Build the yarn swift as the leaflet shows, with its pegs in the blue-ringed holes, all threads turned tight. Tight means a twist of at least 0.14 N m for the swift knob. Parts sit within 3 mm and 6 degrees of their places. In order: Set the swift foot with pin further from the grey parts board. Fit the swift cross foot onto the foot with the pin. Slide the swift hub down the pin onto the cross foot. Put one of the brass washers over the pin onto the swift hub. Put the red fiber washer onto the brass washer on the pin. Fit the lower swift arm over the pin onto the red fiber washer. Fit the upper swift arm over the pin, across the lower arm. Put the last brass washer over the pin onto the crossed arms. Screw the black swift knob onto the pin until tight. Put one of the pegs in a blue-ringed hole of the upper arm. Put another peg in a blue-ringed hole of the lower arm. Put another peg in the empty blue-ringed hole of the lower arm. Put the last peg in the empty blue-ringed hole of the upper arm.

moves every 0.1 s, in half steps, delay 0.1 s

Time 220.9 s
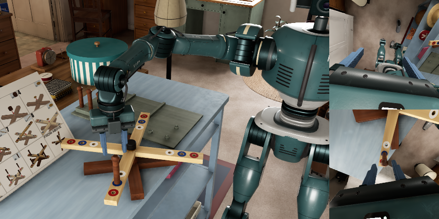C531 R469644439501600499596499527042e500589507 L629591430499600501410499544110e703550433

R474504596
R473514602
R474512600
R473512602
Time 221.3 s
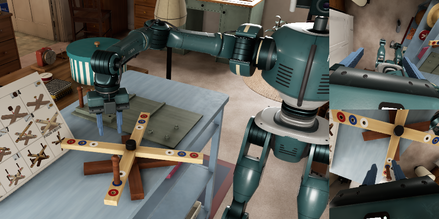C531 R464642459501600499596499527042e496590527 L629591430499600501410499544110e703550433

R474512600
R474512600
R472510599502500501500
R473512602
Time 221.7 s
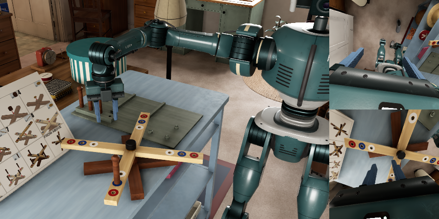C531 R458645481501600498596499527042e496595545 L629591430499600501410499544110e703550433

R474512600
R472512599
R472512599
R474512600
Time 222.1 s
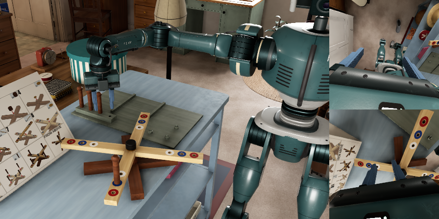C531 R452648503501600499596499527042e499602560 L629591430499600501410499544110e703550433

R474512600
R473512602e525530539
R475512598
R475512598
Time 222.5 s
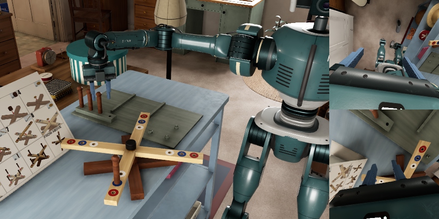C531 R447651525501600499596499527042e504608570 L629591430499600501410499544110e703550433

R474514600
R474512596
R476512590
R482518566e506508507
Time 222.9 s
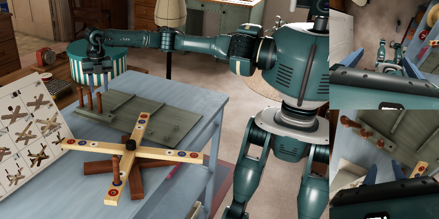C531 R441654547502600499596499527042e508611576 L629591430499600501410499544110e703550433

R490522539e503508503
R495514517e502508501
Re502504501
hold
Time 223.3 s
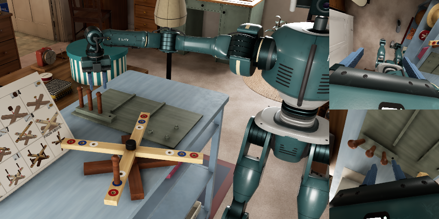C531 R439657557502600499596499527042e509613577 L629591430499600501410499544110e703550433

hold
hold
R500518496
R501536494
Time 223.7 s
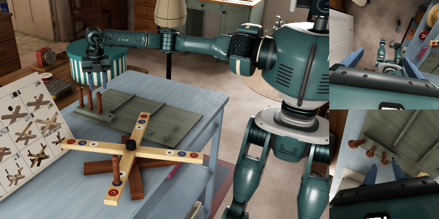C531 R439658557501600499596499527042e509613577 L629591430499600501410499544110e703550433

R502550496
R501556498
R500552500
R500540500e503512499
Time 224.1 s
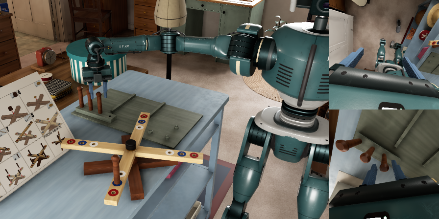C531 R439669556501600499596499527042e510614578 L629591430499600501410499544110e703550433

R500530500e503512499
R500526500e504502502
R500516500e502500501
R500504500
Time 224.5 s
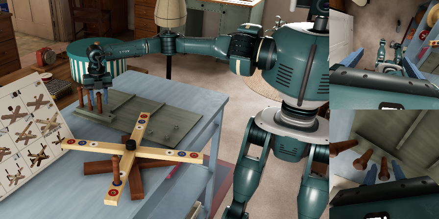C531 R439676556501600499596499527042e510615577 L629591430499600501410499544110e703550433

hold
R499500502500500500460
R500500500500500500460
R500500500500500500460
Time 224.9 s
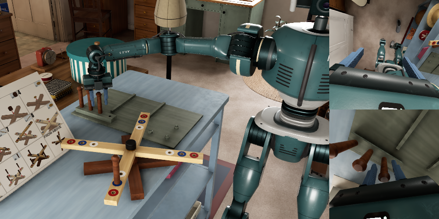C531 R439676556501600499596499527037e510615577 L629591430499600501410499544110e703550433

R500500500500500500467
hold
hold
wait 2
R500476500
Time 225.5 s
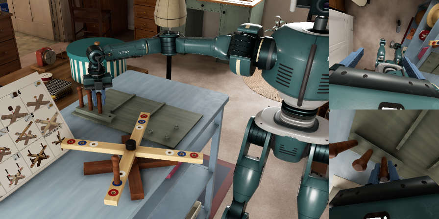C531 R439676556501600499596499527023e510615577 L629591430499600501410499544110e703550433

R502450496
R514428487
R530420471
R549440452e513512514
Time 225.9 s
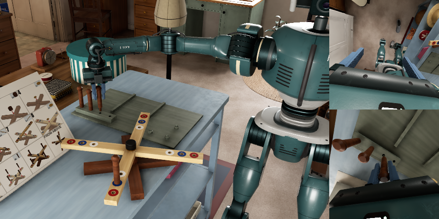C531 R440666555501600499596499527023e510614578 L629591430499600501410499544110e703550433

R565468435
R574484425
R578490420
R578494420
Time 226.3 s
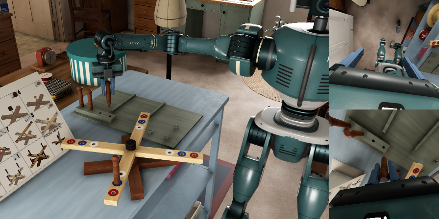C531 R453657542500600500596500527023e514616582 L629591430499600501410499544110e703550433

R578494420e503480508
R580494421e496476500
R580494421e488488488
R578494420e485492485
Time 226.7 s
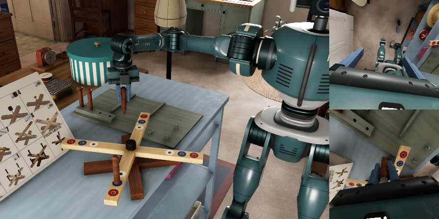C531 R470654525500600500596500527023e514613583 L629591430499600500410499544110e703550433

R578494420e478488475
R577492422e473482471
R577492422499500497500e469480461
R577494422e466480453
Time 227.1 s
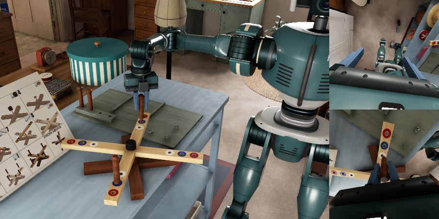C531 R486653508500600500596500527023e509611578 L629591430499600501410499544110e703550433

R575492423
R576492424
R576492424
R571494431
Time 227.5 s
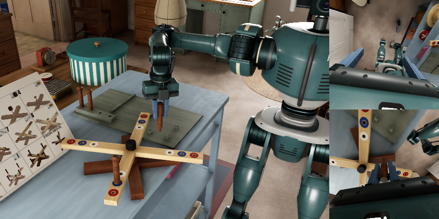C531 R503651491501600500596499527023e502605565 L629591430499600501410499544110e703550433

R561500439
R540516458
R520528478
R508522492
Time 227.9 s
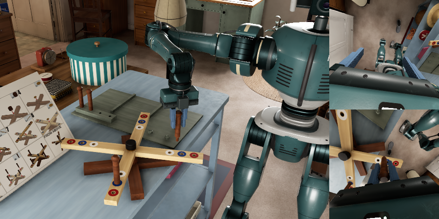C531 R516651479501600500596499527023e497598551 L629591430499600501410499544110e703550433

R502508501498500499500
hold
hold
hold
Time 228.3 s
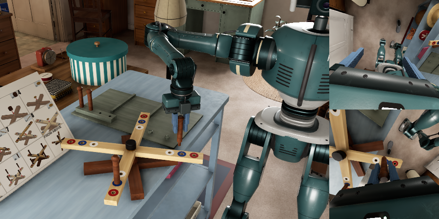C531 R517654478501600499596499527023e496599550 L629591430499600501410499544110e703550433

R506500481499500502500
R511504464500500504500
R512512466500500504500
R510518478500500504500
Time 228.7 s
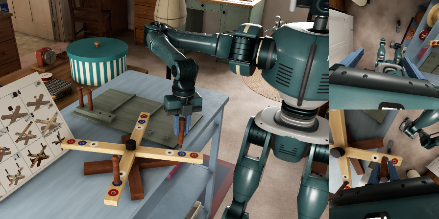C531 R518655474500600499596501527023e495597545 L629591430499600501410499544110e703550433

R504524491500500504500
R502528496500500504500
R503528499500500504500
R502528501500500504500
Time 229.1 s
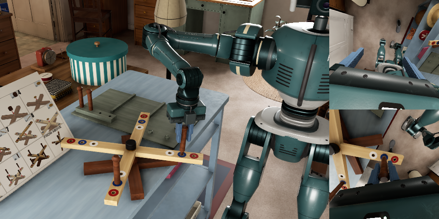C531 R520660471496600499596504527023e495597540 L629591430499600501410499544110e703550433

R502528501500500504500e500498491
R502528501500500504500
R500518500
hold
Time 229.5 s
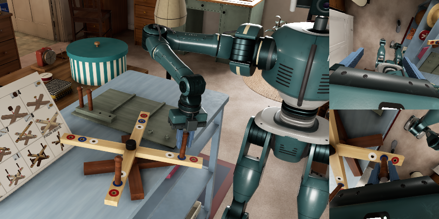C531 R520665471492600500596507527023e495597538 L629591430499600501410499544110e703550433

R500504500500500500500
hold
hold
R497496501501500494500
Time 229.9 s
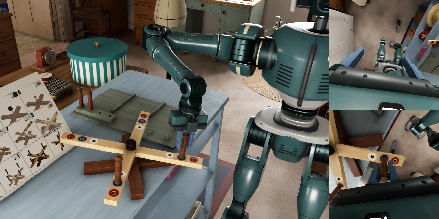C531 R520666471492600500596508526023e495597538 L629591430499600501410499544110e703550433

R496488500498500488500
R496484500497500488500
R497482501498500490500
hold
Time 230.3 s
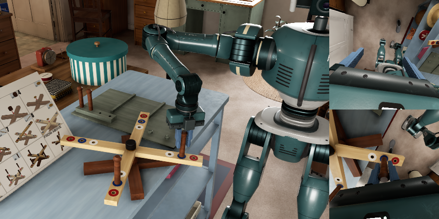C531 R519664471498600499596502526023e495598541 L629591430499600501410499544110e703550433

R500496500499500497516
hold
hold
hold
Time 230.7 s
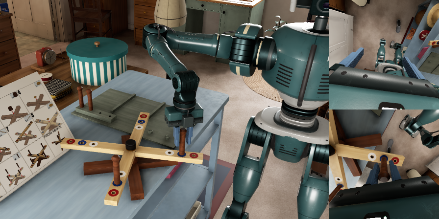C531 R519662471501600498596500526033e495598542 L629591430499600501410499544110e703550433

hold
hold
R500478500
R500450500502500501500
R500422500
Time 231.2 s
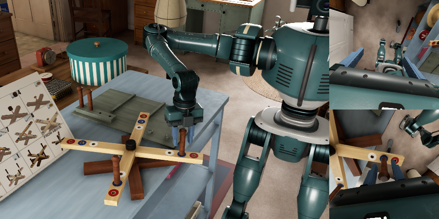C531 R519660471501600498596499526039e495598542 L629591430499600501410499544110e703550433

R494410504500500500503
R474428526
R450456550
R435484565
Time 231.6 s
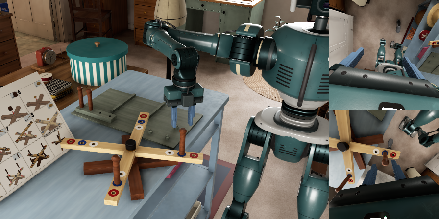C531 R517643473501600498596500526042e496595546 L629591430499600501410499544110e703550433

R425502572502500501500
R424512574
R424514576
R424514574
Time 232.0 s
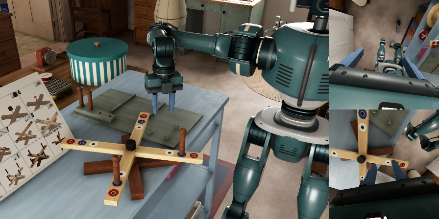C531 R501642489501600498596499526042e500602562 L629591430499600501410499544110e703550433

R424512576e531532550
R424512574e527532542
R426512575e526528535
R426512575e521520527
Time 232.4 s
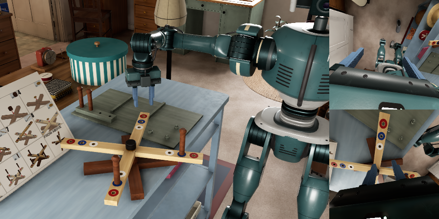C531 R485645505501600498596499526042e507609574 L629591430499600501410499544110e703550433

R424512574e517514521
R424512574
R424512574
R424512574
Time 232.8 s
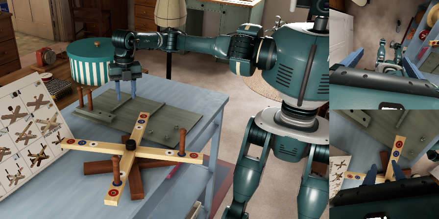C531 R468648522502600498596499526042e511613579 L629591430499600501410499544110e703550433

R422512575
R423512573
R424512574
R424512574
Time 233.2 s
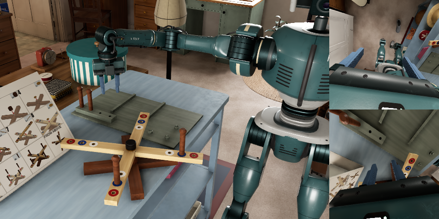C531 R452651538502600498596499526042e511611580 L629591430499600501410499544110e703550433

R423510571
R425510568503500503500
R429512563
R447518547502498501500
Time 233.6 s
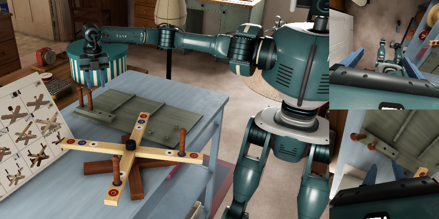C531 R436654555502600498597499526042e506607574 L629591430499600501410499544110e703550433

R466520529
R484514513501500503500
hold
hold
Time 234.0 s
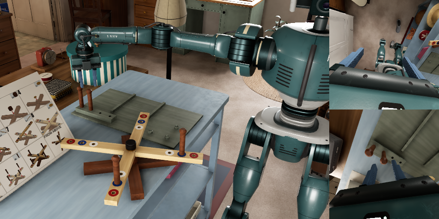C531 R428657562501600499596499527042e502604566 L629591430499600501410499544110e703550433

hold
hold
hold
R500516500
R500536500
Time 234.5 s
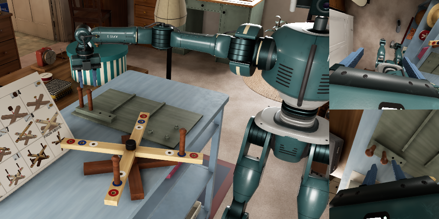C531 R428657562501600499596500527042e502604566 L629591430499600501410499544110e703550433

R499550502
R500556500
R500550500
R500540500
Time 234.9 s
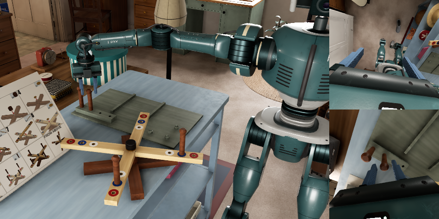C531 R428667562501600499596499526042e502605566 L629591430499600501410499544110e703550433

R500532500
R501528498
R500516500
R500504500
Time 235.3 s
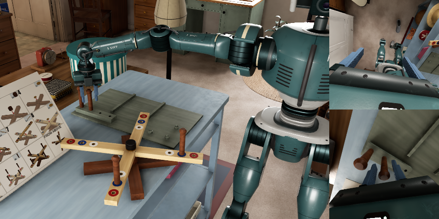C531 R428675562501600499596500526042e501605564 L629591430499600501410499544110e703550433

hold
R500500500500500500460
R500500500500500500460
R500500500500500500461
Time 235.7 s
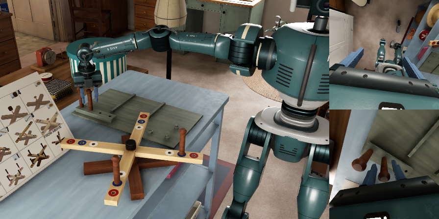C531 R428675562501600499596500526039e501606564 L629591430499600501410499544110e703550433

hold
hold
hold
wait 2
R500478500
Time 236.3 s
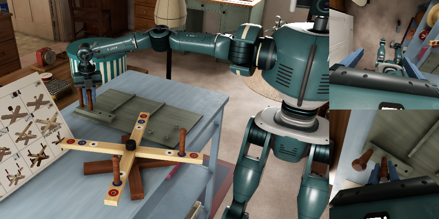C531 R428675562501600499596500526023e501606564 L629591430499600501410499544110e703550433

R500454496
R501440478
R504436456
R505450428
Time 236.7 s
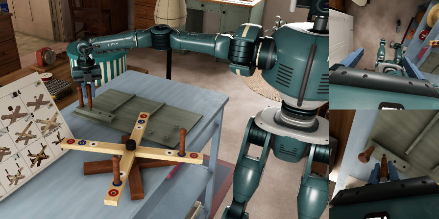C531 R428667560500600499596500526023e502605566 L629591430499600501410499544110e703550433

R507470409
R508480401
R509482399
R509482399
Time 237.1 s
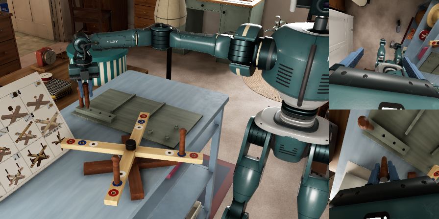C531 R429659542500600500596500526023e501604563 L629591430499600501410499544110e703550433

R507482398
R506482400e485482450 Le498500499
R508480401
R508478401
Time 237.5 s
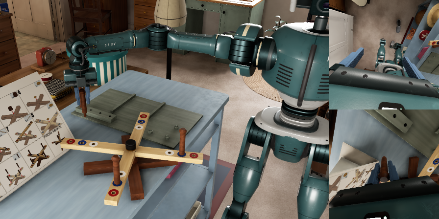C531 R431655520501600500596499526023e497601554 L629591430499600501410499544110e703550433

R507484403
R506488411
R506492422
R504510450
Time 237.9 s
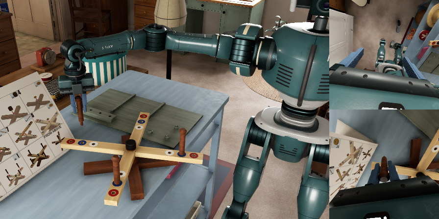C531 R432651499501600500596499526023e495598540 L629591430499600501410499544110e703550433

R503524473
R500520491
hold
R500500500
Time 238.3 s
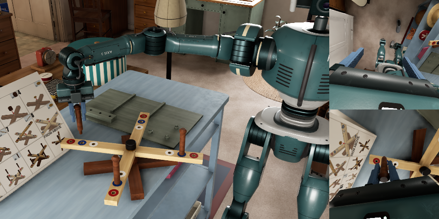C531 R433654492501600500596500526023e494599534 L629591430499600501410499544110e703550433

hold
hold
R504502480499500497500
R510504461497500497500
R510510461
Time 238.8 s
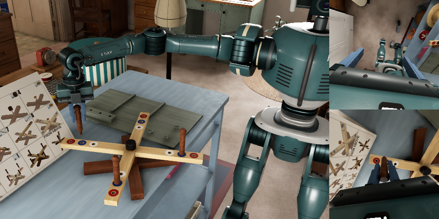C531 R433654490501600499596499526023e494599533 L629591430499600500410499544110e703550433

R507518475499500497500
R502526490498500495500
R499528497498500495500
R498530499500500496500
